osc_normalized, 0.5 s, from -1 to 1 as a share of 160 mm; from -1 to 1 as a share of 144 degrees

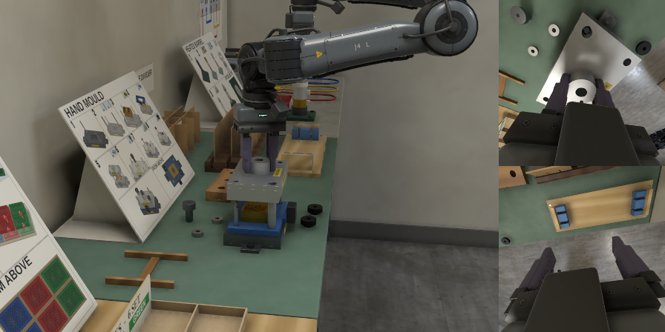R 249 -200 283, 0 0 -100, 0 -100 0, 94. L 302 262 139, 0 0 -100, -93 -37 0, 41. Base. Camera 148 1473 536, 13 -94 -31, -99 -14 1

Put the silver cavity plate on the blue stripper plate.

[0.000, 0.000, 0.000, 0.000, 0.000, 0.000, -1.00, 0.004, -0.005, -0.095, 0.000, 0.000, 0.000, 0.35, 0.000, 0.000, 0.000]
